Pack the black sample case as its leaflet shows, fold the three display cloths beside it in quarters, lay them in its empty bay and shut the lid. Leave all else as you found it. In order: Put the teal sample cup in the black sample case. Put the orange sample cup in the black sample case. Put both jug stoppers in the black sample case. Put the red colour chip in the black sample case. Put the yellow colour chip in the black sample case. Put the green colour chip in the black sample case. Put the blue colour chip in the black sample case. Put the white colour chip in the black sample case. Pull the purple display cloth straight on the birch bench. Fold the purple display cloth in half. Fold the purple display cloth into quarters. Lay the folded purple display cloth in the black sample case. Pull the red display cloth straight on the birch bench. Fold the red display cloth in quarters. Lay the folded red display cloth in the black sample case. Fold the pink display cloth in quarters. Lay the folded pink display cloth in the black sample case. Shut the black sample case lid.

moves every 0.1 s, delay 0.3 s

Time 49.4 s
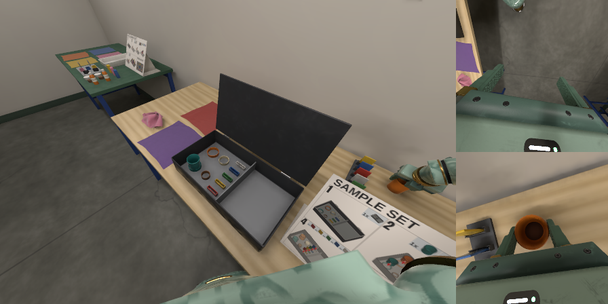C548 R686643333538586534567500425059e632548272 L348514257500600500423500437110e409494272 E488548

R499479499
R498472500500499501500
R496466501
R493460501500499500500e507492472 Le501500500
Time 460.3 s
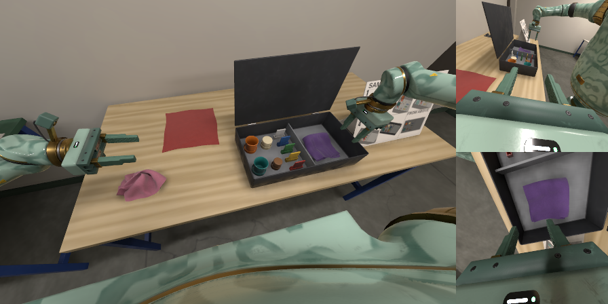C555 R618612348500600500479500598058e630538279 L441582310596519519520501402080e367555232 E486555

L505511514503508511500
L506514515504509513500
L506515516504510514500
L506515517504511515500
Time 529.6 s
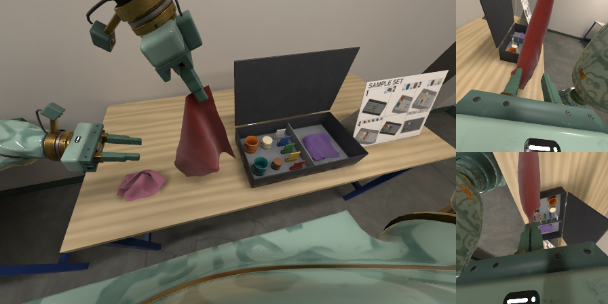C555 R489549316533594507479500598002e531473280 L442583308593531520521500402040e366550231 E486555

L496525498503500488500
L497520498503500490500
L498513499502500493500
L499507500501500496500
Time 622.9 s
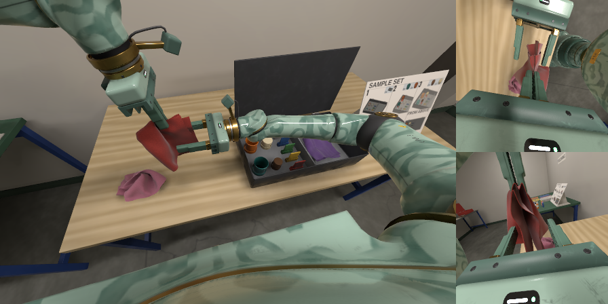C555 R467579316402500479479500598062e590569311 L465565313513599503521500402003e397502271 E486555

R500500500500500500460
R501500499500500500473
hold
hold
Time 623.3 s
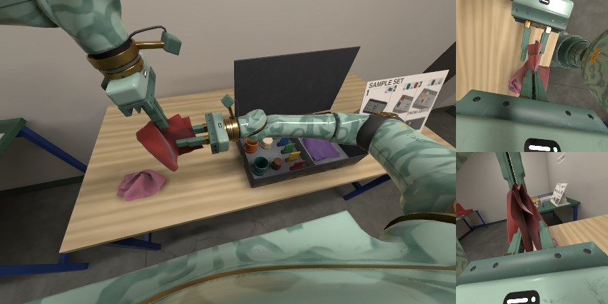C555 R467579316402500479479500598018e590569311 L465565313513599503521500402003e397502271 E486555

hold
hold
hold
hold
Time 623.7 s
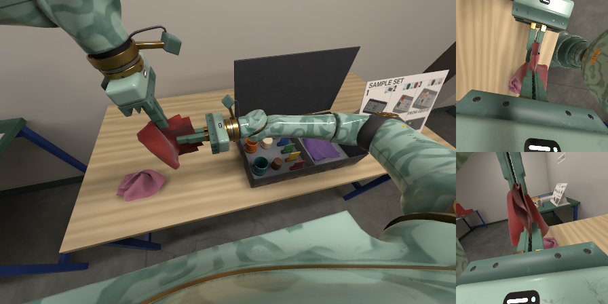C555 R467579316402500479479500598003e591569311 L465565313513599503521500402003e397502271 E486555

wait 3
R500500500500500499500 L500500500500500499500
R500500500501500498500 L500500499500500497500
R501500500501500496500 L499501499501500495500
R502501499501500493500 L499502499502500494500
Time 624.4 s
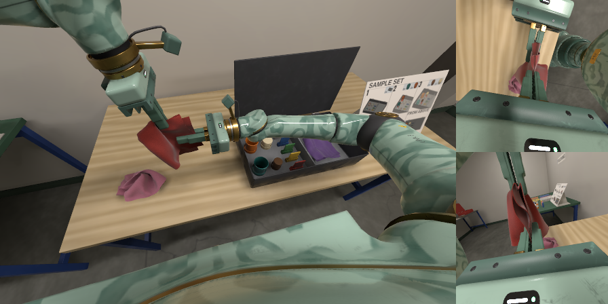C555 R467579316402501479479500598003e591568311 L465565313514599503521500402003e397502271 E486555

R503502499502500491500 L499503499502500492500
R503502500503499490500 L499504498502500489500
R504502500503499488500 L498505498503500487500
R504503500503500486500 L498506498503499487500
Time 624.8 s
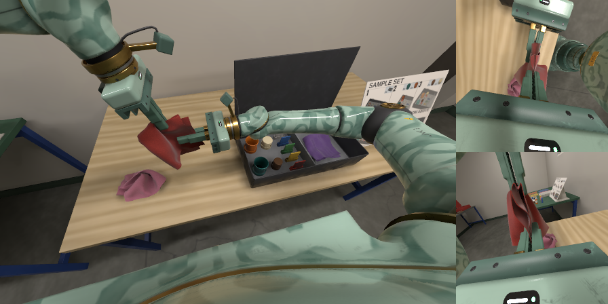C555 R468579316403510480480500598003e591561313 L464566313523597505521500402003e392506269 E486555

R504503500503500486500 L498506498503499487500
R505503500503500486500 L499506498503500486500
R505503500504500486500 L499507498503500486500
R504502500504500485500 L499507498503500486500
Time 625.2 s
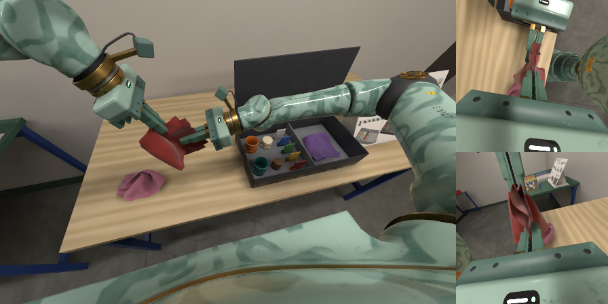C555 R470581316406528480479500598003e590544318 L463568313541591509522500402003e383515264 E486555

R504502500503500485500 L499507498503500486500
R505503500503500486500 L499507499503500486500
R505503500503499486500 L500508499503500486500e488520484
R504502501503500486500 L500508499503500486500
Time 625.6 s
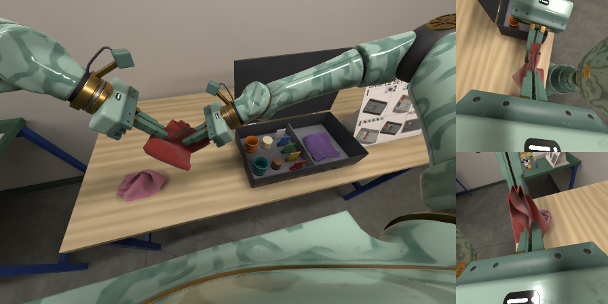C555 R471582316414548482480500598003e583524319 L463571312558580513521500402003e376525257 E486555

R504502501504500486500 L500508498503500487500
R504503500504500486500 L500509498503500487500
R504503500503500486500 L501509499503500486500
R505503500503500486500 L501509499503500486500
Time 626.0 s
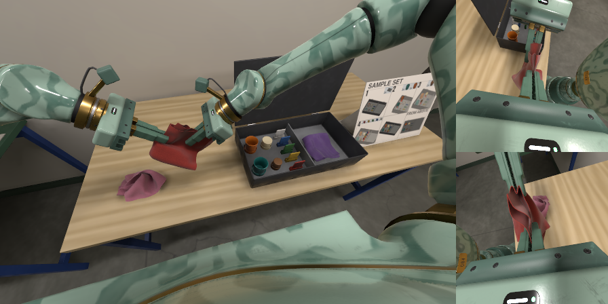C555 R473584316426565484479500598003e573507317 L463576312573566516521500402003e372535252 E486555

R505502499503500486500 L501509499503500486500
R504502500504500486500 L502509499503500486500
R504502500504500486500 L502509499503500486500
R504502500503500486500 L502509499503499487500
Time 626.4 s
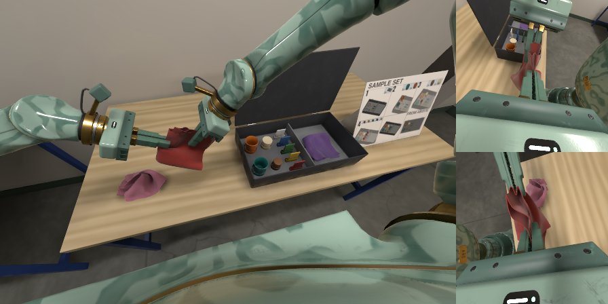C555 R475585316441580488479500598003e560494311 L463580312585549518521500402003e370545246 E486555

R505503500503500487500e470485480 L502509499503499488500
R504502500503500489500e472488481 L502508500503500489500
R503501500502500491500 L502506500502500490500
R502501500501500492500 L502504500501500492500
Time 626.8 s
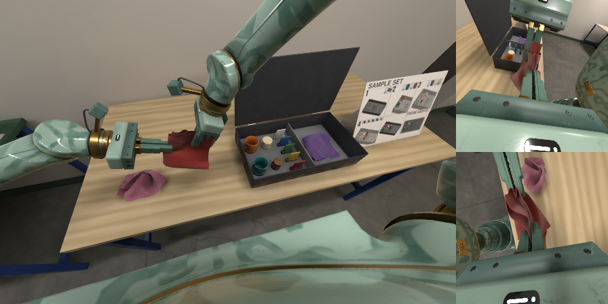C555 R477586316458590492479499598003e547485303 L464583311593531520521500402003e370555243 E486555

R502501499501500495500 L502504499501500495500
R502500499501500497500 L501502499501500497500
R501500499 L501501499
hold
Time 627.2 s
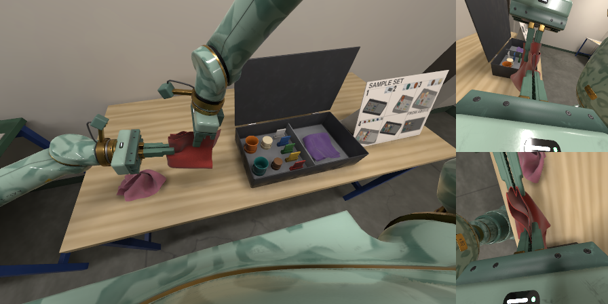C555 R478587316468595494479500598003e540482298 L465585311596519521521500402003e372562241 E486555

hold
hold
hold
hold
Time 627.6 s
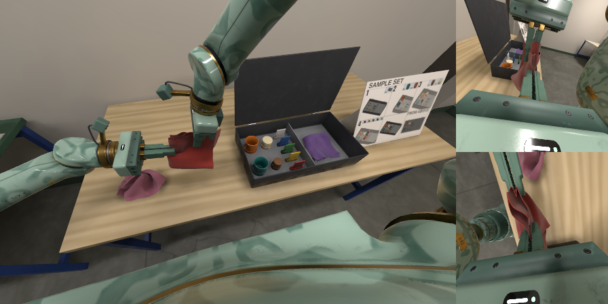C555 R478587316470595494479499598003e539482297 L465586311596517521521500402003e372563241 E486555

L500499500500500500537
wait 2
L500500499
hold
L498499499
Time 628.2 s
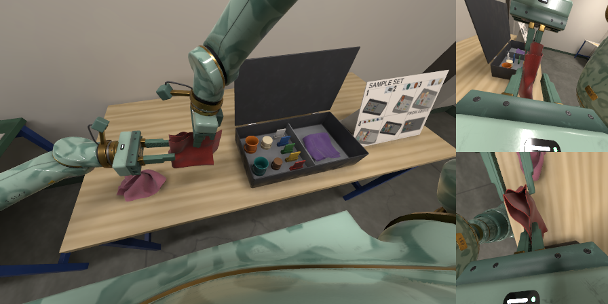C555 R478587316470595494479500598003e539482297 L465586311596517521521500402040e372563241 E486555

L494498498
L488497497
L484497496
L479496495
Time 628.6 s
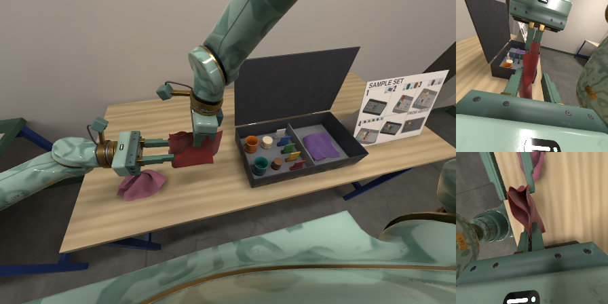C555 R478587316470595494479500598003e539482297 L463586311596518521521500402040e371562240 E486555

L476495494
L474495494
L475495494
L477495494
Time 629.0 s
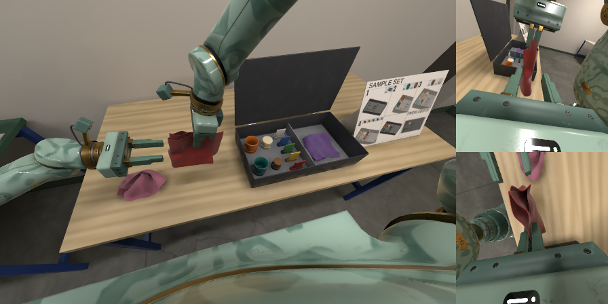C555 R478587316470595494479500598003e539482297 L455584309596517521521500402040e369559234 E486555

L480496495
L486498497e497492494
L492498498
L496498499
